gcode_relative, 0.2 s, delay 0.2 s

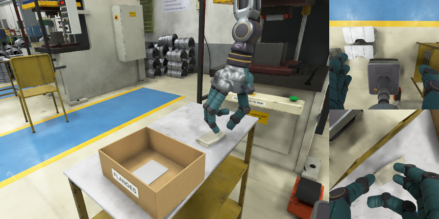R 116 -647 791, 13 -12 -98, 77 -61 18, 52, tips 0 -42 232, 37 39 235, 0 38 235, -37 -29 185. L 653 -5 1031, 0 0 -100, 0 -100 0, 202, tips 0 120 232, 37 -117 234, 0 -117 234, -37 -117 234. Camera 814 -345 1169, -70 -60 -39, -64 77 -4

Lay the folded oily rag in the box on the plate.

T1 G91 G1 X7.7 Y-4.7 Z1.1 A1.5 B2.1 C7.0 S51.7
T2 G91 G1 X0.1 Y0.4 Z0.0
